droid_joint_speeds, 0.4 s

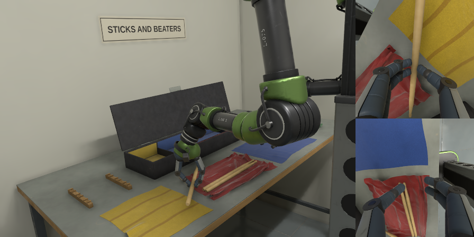R joints -13 -38 125 -12 -48 -161, 286 -193 892, 0 0 -100, -100 3 0, 39, tips 0 -29 145, 12 28 147, -12 28 147. L joints -15 -20 108 -30 -70 -123, 353 197 849, -11 -1 -99, 79 61 -10, 9, tips 0 12 145, 12 -14 147, -12 -13 147. Torso joints 750. Base. Camera -289 822 1295, 72 -65 -24, -68 -73 -8

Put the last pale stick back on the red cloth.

[0.00, 0.00, 0.00, 0.00, 0.00, 0.00, 0.68, 0.000, 0.000, 0.000, 0.000, 0.000, 0.000, 0.000, 0.000, 0.000, -0.33, 0.07, -0.03, 0.18, 0.04, -0.31, 1.00, 0.000, 0.000, 0.000, 0.000, 0.000, 0.000, 0.000, 0.000, 0.000, 0.000, 0.000, 0.000, 0.000]
